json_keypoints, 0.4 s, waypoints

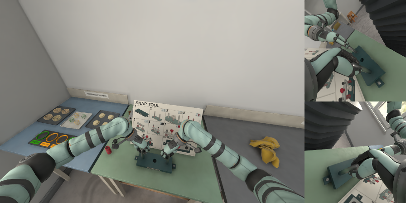R 348 -140 902, 0 -1 -100, -15 99 -1, 9, tips 11 28 104, 17 51 105, 3 48 104. L 394 -7 903, 0 0 -100, 36 93 0, 10, tips 13 -29 104, 18 -52 105, 4 -51 105. Base. Camera 113 -15 1455, 78 -13 -61, -15 -99 1
{"right": {"points": [348.0, -139.4, 1022.3, 350.1, -154.6, 902.4, 345.6, -125.6, 902.2], "thumb": [11.0, 27.6, 103.9], "index": [17.4, 50.5, 104.7], "middle": [3.5, 48.5, 104.0]}, "left": {"points": [394.2, -6.8, 1022.8, 399.7, 7.5, 902.8, 388.9, -20.5, 902.7], "thumb": [13.4, -29.3, 103.7], "index": [17.7, -52.5, 104.5], "middle": [3.7, -51.4, 104.6]}, "base": [0.0, 0.0, 0.000]}

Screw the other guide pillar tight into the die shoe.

{"right": {"points": [347.2, -139.5, 1022.6, 340.7, -147.4, 902.7, 354.0, -132.5, 902.6], "thumb": [14.7, 38.3, 101.0], "index": [16.9, 45.4, 103.1], "middle": [3.5, 47.7, 103.9]}, "left": {"points": [394.1, -6.9, 1023.4, 403.6, -4.0, 903.4, 384.6, -10.3, 903.4], "thumb": [13.5, -38.4, 100.6], "index": [17.8, -48.0, 103.2], "middle": [3.8, -47.6, 103.6]}, "base": [0.1, 0.1, 0.000]}
